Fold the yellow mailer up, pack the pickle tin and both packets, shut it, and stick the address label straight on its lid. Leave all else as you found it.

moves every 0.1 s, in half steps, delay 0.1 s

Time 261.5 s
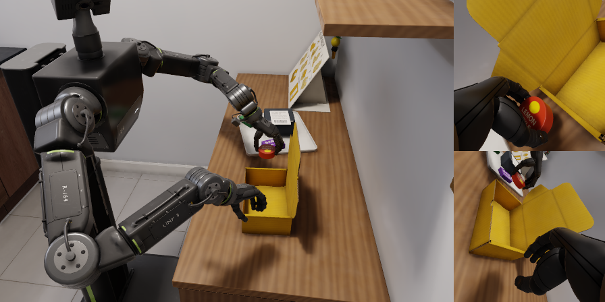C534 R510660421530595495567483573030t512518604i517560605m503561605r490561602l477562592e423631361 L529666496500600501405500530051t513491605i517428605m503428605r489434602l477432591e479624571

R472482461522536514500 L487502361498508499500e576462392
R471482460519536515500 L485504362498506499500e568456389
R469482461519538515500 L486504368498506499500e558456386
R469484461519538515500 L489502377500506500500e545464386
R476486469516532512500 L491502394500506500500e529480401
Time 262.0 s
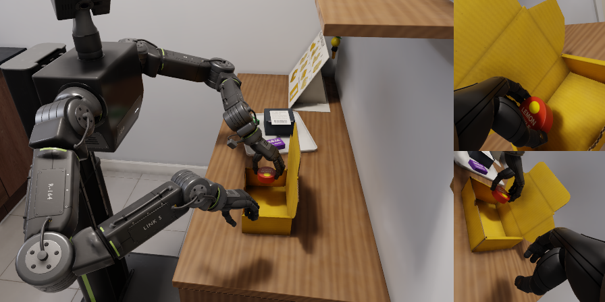C534 R504657413519598503585482549030t512518604i517560605m503561605r490561602l477562592e414625356 L526667466500600500406500535051t513492605i517428605m503428605r489434602l477432591e493616547

R485490481 L492500413e516492417
R492494494 L492500441498504499500
L494498468
R498498503500500500500 L497498490
hold
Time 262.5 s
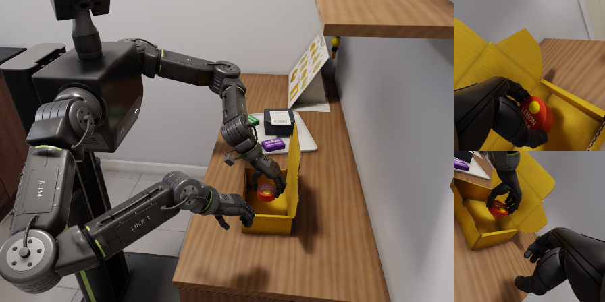C534 R501656409515599507591483538030t512518604i517560605m503561605r490561602l477562592e412623355 L525667451500600501407500538051t513492605i517428605m503428605r489434602l477432591e495615535

hold
hold
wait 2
R495496504 L499498504
R494494505
L499498504
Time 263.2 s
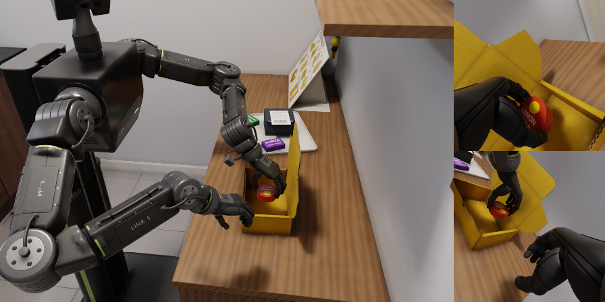C534 R501656409515599507591483538030t512518604i517560605m503561605r490561602l477562592e412622355 L525667451500600500407500538051t513492605i517428605m503428605r489434602l477432591e495615536

hold
hold
L496524505500496500500
L494550508500492500500
L494576508
L495586506
